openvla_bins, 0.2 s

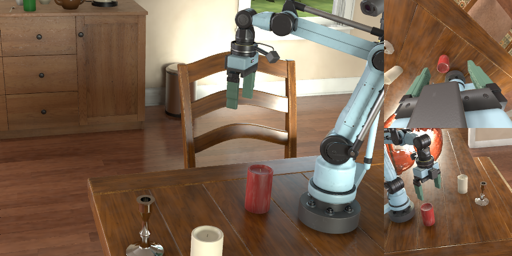R 128 -78 1487, -4 93 37, 47 -31 83, 94. Camera 1525, 4 -93 -37

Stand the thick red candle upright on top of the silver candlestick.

142 158 119 128 128 128 255
